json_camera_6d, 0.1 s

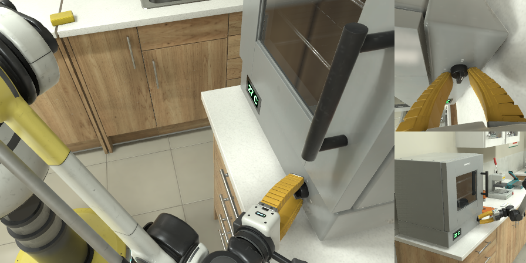R 201 118 608, 64 -41 65, 12 89 45, 31. Camera 1465, -4 -68 -73
{"arm": {"position": [0.201, 0.118, 0.608], "rotation": [0.761, 0.208, -0.614, 0.118, 0.887, 0.447], "gripper": 0.031}}

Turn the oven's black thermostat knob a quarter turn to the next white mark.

{"arm": {"position": [0.201, 0.118, 0.608], "rotation": [0.762, 0.209, -0.613, 0.118, 0.886, 0.449], "gripper": 0.054}}
